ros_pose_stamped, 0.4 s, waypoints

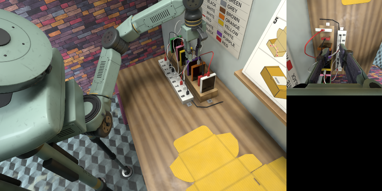R 726 126 273, 0 0 -100, -100 -4 0, 30. Base. Camera 426 -463 798, 3 66 -75, 94 -28 -20
pose: {position: {x: 0.7261, y: 0.1257, z: 0.2732}, orientation: {x: 0.721, y: -0.693, z: 0.003, w: 0.001}}
gripper: {position: 0.0300}
base: {forward: 0.0000, left: 0.0000, turn_left: 0.000}

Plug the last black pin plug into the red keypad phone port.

pose: {position: {x: 0.6121, y: 0.1286, z: 0.2432}, orientation: {x: 0.846, y: -0.533, z: -0.001, w: 0.003}}
gripper: {position: 0.0603}
base: {forward: -0.0001, left: 0.0004, turn_left: 0.000}
